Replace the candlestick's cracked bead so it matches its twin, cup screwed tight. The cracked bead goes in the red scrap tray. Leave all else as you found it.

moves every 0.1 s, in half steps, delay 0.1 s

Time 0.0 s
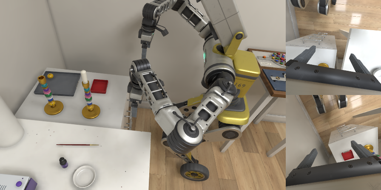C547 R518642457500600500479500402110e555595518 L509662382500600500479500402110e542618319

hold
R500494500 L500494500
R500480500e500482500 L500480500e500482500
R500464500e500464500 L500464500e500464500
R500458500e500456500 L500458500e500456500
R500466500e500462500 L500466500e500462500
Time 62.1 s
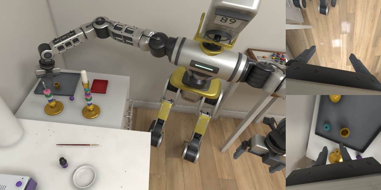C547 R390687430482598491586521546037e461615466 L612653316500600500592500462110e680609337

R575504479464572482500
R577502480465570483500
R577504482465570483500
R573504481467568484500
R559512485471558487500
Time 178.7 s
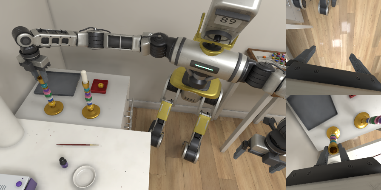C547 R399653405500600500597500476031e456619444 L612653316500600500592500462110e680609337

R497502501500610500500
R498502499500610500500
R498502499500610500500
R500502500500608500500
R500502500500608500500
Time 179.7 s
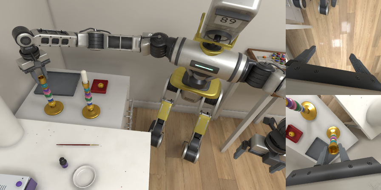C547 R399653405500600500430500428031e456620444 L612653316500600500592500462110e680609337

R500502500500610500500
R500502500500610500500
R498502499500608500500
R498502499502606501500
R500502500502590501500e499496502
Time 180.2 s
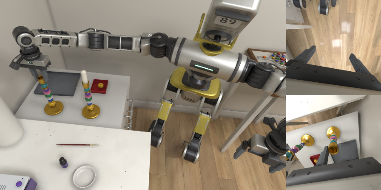C547 R399653405500600500402500520031e456621444 L612653316500600500592500462110e680609337

R500502500500568500500
R498502499500538500500
R498502499
hold
hold
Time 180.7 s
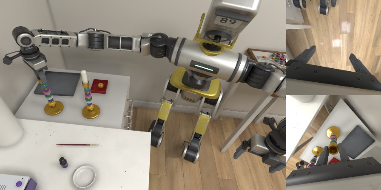C547 R399653405500600500424500565031e456620444 L612653316500600500592500462110e680609337

R498502499500476500511
R498502499500448500500
R500502500500422500500
R500500500500404500500
R499500502500394500500
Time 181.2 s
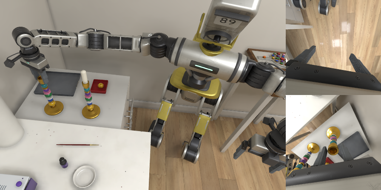C547 R399653405500600500407500537042e456620444 L612653316500600500592500462110e680609337

R500500500500394500500
R500500500500394500500
R500500500500392500500
R500500500500392500500
R500500500500394500500
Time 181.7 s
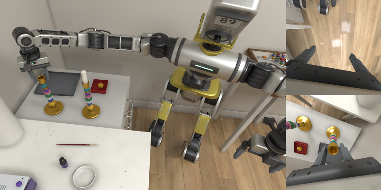C547 R399653405500600500417500444042e456620444 L612653316500600500592500462110e680609337

R498500499500394500500
R498498499501394498500
R501498498501392498500
R501500498500392500500e499492504
R500500500500394500500
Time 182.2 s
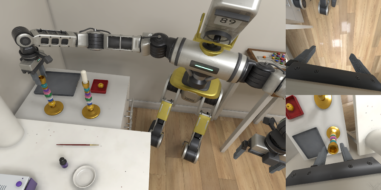C547 R399653405500600500499500400042e456620443 L612653316500600500592500462110e680609337

R500500500500394500500
R500500500500394500500
R500500500500392500500
R500500500500392500500
R500500500500394500500
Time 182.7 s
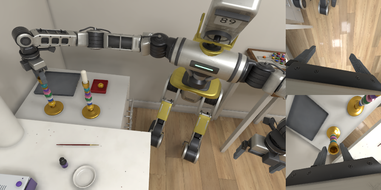C547 R399653405500600500582500443042e456619444 L612653316500600500592500462110e680609337

R500500500500394500500
R502500501500394500500
R502500501500392500500
R500500500501392498500
R500500500501394498500
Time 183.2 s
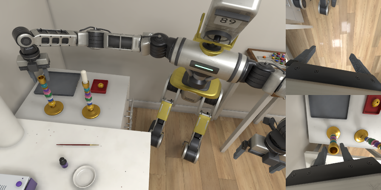C547 R399653405500600500593500537042e456619445 L612653316500600500592500462110e680609337

R500500500500394500500
R500500500500394500500e500494506
R500500500500394500500
R499498502500392500500
R499500502500396500500
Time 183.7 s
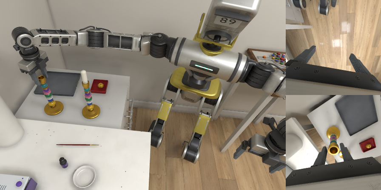C547 R399653405500600501522499597042e456618445 L612653316500600500592500462110e680609337

R500500500500412500500
R500500500500434500500
R500500500500464500500
hold
R500500500
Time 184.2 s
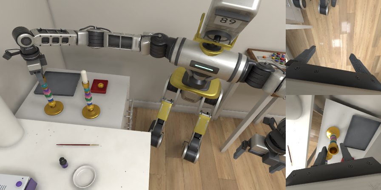C547 R399653405500600501455499589042e456618445 L612653316500600500592500462110e680609337

hold
R500500500500500500478
hold
hold
hold
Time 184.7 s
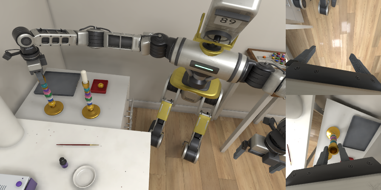C547 R399653405500600501455499589031e456618445 L612653316500600500592500462110e680609337

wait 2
R500500500500524500500
R500500500500550500500
R500500500500578500500
R500500500500596500500
R500500500500604500500
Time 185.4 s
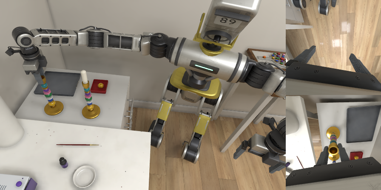C547 R399653405500600501486499599031e456618445 L612653316500600500592500462110e680609337

R500500500500606500500
R500500500500608500500e501496504
R500500500500608500500
R500502500500606500500
R500502500499606502500
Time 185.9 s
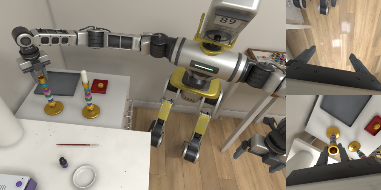C547 R399653405501600500580499560031e456618445 L612653316500600500592500462110e680609337

R500502500500606500500
R500502500500606500500
R500502500500608500500
R500502500500608500500
R500502500500606500500
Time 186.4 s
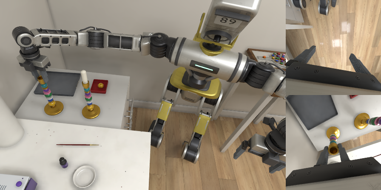C547 R399653405500600500595500468031e456619445 L612653316500600500592500462110e680609337

R500502500500606500500
R500502500502608501500
R500502500500608500500e497498501
R500502500500606500500
R500502500500606500500
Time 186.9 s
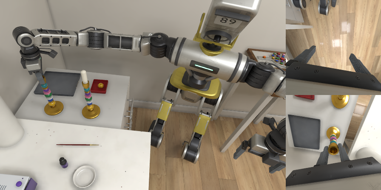C547 R399653405500600499536499407031e456619445 L612653316500600500592500462110e680609337

R500502500500608500500
R500502500500608500500
R500502500500606500500
R500502500500606500500
R500502500500606500500e499498502
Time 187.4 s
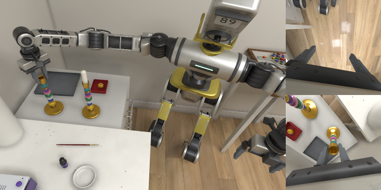C547 R399653405500600499436499424031e456620445 L612653316500600500592500462110e680609337

R500502500500608500500
R500502500500608500500
R500502500500606500500
R500502500500606500500
R500502500500604500500
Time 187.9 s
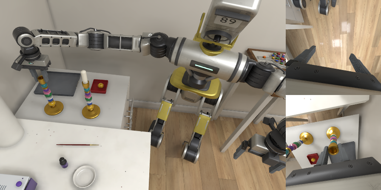C547 R399653405499600500401500510031e456620444 L612653316500600500592500462110e680609337

R500502500500588500500
R500502500500566500500
R500502500500536500500
hold
R500502500500502500500
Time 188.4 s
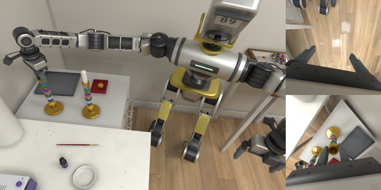C547 R399653405500600500423500564031e456621444 L612653316500600500592500462110e680609337

hold
hold
R500502500500476500511
R500502500500448500500
R500502500500420500500e500494506
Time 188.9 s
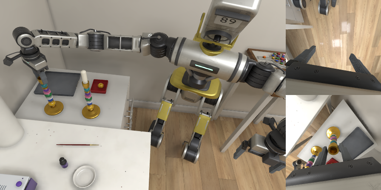C547 R399653405500600500417500556042e456621444 L612653316500600500592500462110e680609337

R500500500500404500500
R500498500500396500500
R501498498500394500500
R502498501500392500500
R502500501500392500500
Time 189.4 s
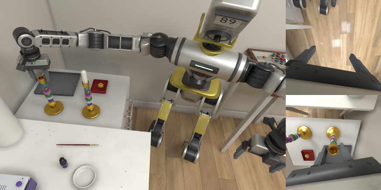C547 R399653405499600500402499480042e456620444 L612653316500600500592500462110e680609337

R500500500500394500500
R500500500501394498500
R500500500501394498500
R500500500500394500500
R502500501500392500500e498492506
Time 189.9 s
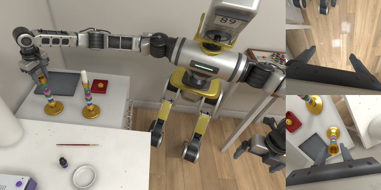C547 R399653405500600500462500408042e456620444 L612653316500600500592500462110e680609337

R501500503500392500500
R499500502500394500500
R500500500500394500500
R500500500500394500500
R500500500500394500500
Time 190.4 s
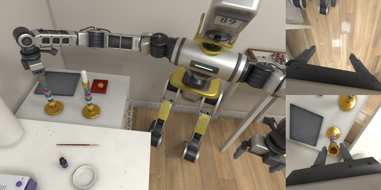C547 R400653405500600500563500422042e456619445 L612653316500600500592500462110e680609337

R499500502500392500500
R500500500500392500500
R498498499500394500500
R498498499500394500500
R500500500500394500500
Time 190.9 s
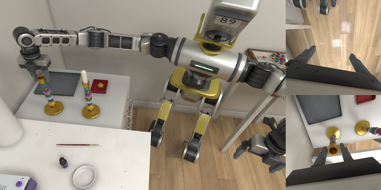C547 R399653406500600500600500499042e456619445 L612653316500600500592500462110e680609337

R500500500500394500500
R500500500500392500500
R500500500500392500500e497492501
R500500500500394500500
R500500500500394500500
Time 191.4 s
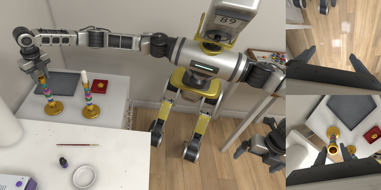C547 R399653405500600500557500582042e456619445 L612653316500600500592500462110e680609337

R500500500500394500500
R500500500500396500500
R500500500500412500500
R500500500500434500500
R500500500500464500500
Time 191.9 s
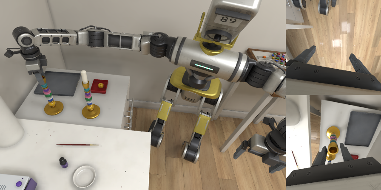C547 R399653406500600500464500593042e456618446 L612653316500600500592500462110e680609337

hold
R500500500500498500500
hold
hold
R500500500500500500478
hold
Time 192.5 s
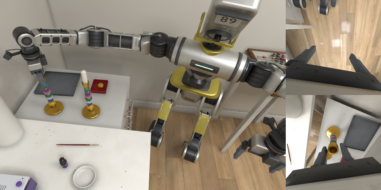C547 R399653406500600500454500589042e456618446 L612653316500600500592500462110e680609337

hold
hold
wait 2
R500500500500524500500
R501500498500552500500
R501500498500578500500
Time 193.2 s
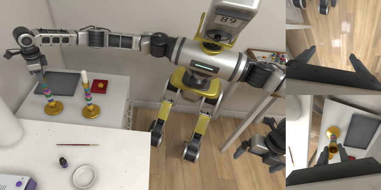C547 R399653405500600500465500594031e456618446 L612653316500600500592500462110e680609337

R501500498500596500500
R501500498500604500500
R498500499500606500500e498498499
R498500499500606500500
R498500499500608500500
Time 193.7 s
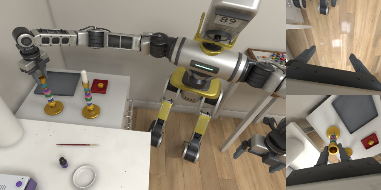C547 R399653405500600500550500586031e456618445 L612653316500600500592500462110e680609337

R500500500500608500500
R500500500500606500500
R498500499500606500500
R498500499500608500500
R500500500500608500500
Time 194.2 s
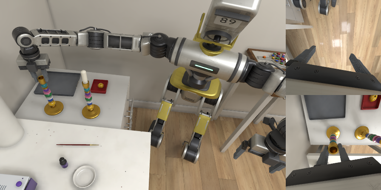C547 R399653405500600500599500517031e456619444 L612653316500600500592500462110e680609337

R500500500500606500500e497496501
R500500500500606500500
R500500500500606500500
R500500500500606500500
R500500500500608500500
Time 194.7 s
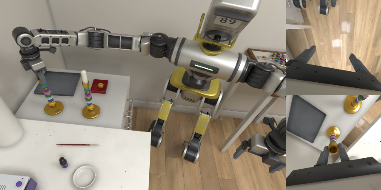C547 R399653405500600500562500422031e456619445 L612653316500600500592500462110e680609337

R500500500500608500500
R500500500500606500500
R500500500500606500500
R500500500500608500500
R500500500500608500500e499498502
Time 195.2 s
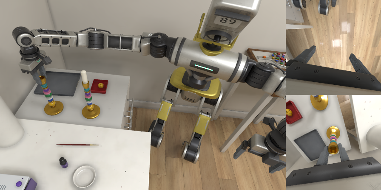C547 R399653405500600499479499402031e456620444 L612653316500600500592500462110e680609337

R500502500500606500500
R500502500500606500500
R500502500500606500500
R501502498500606500500
R501502498500608500500
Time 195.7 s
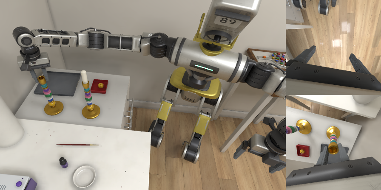C547 R399653406500600500404500471031e456620444 L612653316500600500592500462110e680609337

R501502498500608500500
R501502498500604500500
R500502500500586500500e497494501
R500502500500566500500
R500502500500538500500
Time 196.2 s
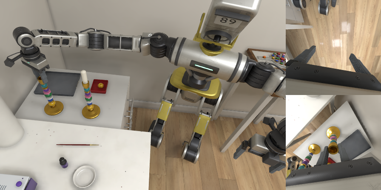C547 R399653406500600500417500556031e456621444 L612653316500600500592500462110e680609337

hold
hold
hold
R500502500500476500511
R498502499500448500500
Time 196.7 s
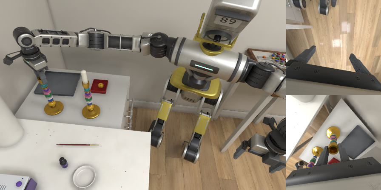C547 R399653406500600500423500563031e456620445 L612653316500600500592500462110e680609337

R498502499500422500500
R500498500500404500500
R500498500500394500500
R498500499500394500500
R498500499500394500500
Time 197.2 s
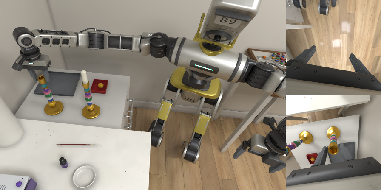C547 R399653405500600500400500498042e456620444 L612653316500600500592500462110e680609337

R500500500500392500500
R500500500500392500500
R500500500500394500500
R498500499500394500500
R498500499500394500500
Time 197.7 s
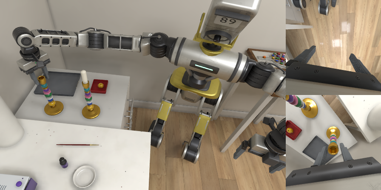C547 R399654405500600500445499416042e456620444 L612653316500600500592500462110e680609337

R501500498501392498500
R501500498501392498500
R500500500500394500500
R500500500500394500500e500492506
R500500500500394500500
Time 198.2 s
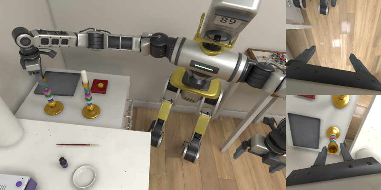C547 R399654405500600500547500412042e456620443 L612653316500600500592500462110e680609337

R501500498500394500500
R501500498500392500500
R502500501500392500500
R502500501500394500500
R500500500500394500500
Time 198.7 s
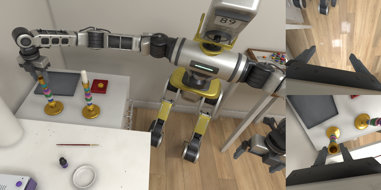C547 R399653405500600500599500490042e456619444 L612653316500600500592500462110e680609337

R500500500500392500500
R500500500500392500500
R499500502500394500500
R499500502500394500500
R499500502500394500500
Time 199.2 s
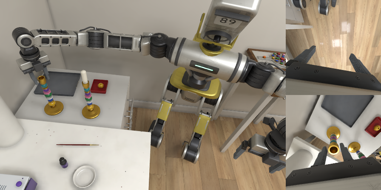C547 R399654405500600500571500570042e456619444 L612653316500600500592500462110e680609337

R502500501500392500500
R500500500500392500500
R500500500500396500500e497492503
R500500500500414500500
R499500502500434500500
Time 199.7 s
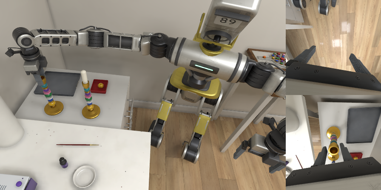C547 R399654405500600500475500597042e456618445 L612653316500600500592500462110e680609337

R500500500500464500500
R500500500500488500500
hold
hold
R500500500500500500478
hold
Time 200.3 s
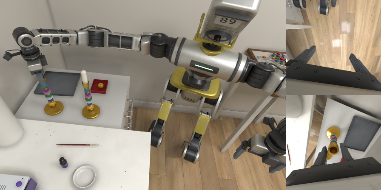C547 R399653405500600500453500589042e456618446 L612653316500600500592500462110e680609337

hold
hold
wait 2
R500500500500524500500
R500500500500552500500
R500500500500578500500
